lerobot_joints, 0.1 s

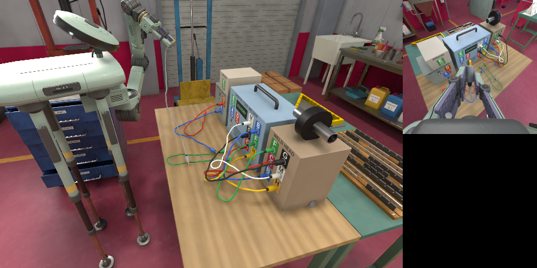R joints -57 112 8 100 55 105 153, 474 -52 1320, 47 -64 -62, -81 -59 0, 17. Torso joints 564. Base. Camera 37 -1085 1549, 42 70 -57, 86 -52 0
{"j1.pos": -57.4, "j2.pos": 112.3, "j3.pos": 8.3, "j4.pos": 99.9, "j5.pos": 55.2, "j6.pos": 105.2, "j7.pos": 152.8, "grip.pos": 14, "t1.pos": 564.3, "forward.pos": 0.0, "left.pos": 0.0, "turn_left.pos": 0.0}

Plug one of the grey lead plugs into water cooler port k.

{"j1.pos": -57.4, "j2.pos": 112.4, "j3.pos": 8.2, "j4.pos": 99.8, "j5.pos": 55.2, "j6.pos": 105.2, "j7.pos": 152.8, "grip.pos": 0, "t1.pos": 564.3, "forward.pos": 2.8, "left.pos": 7.1, "turn_left.pos": 0.0}
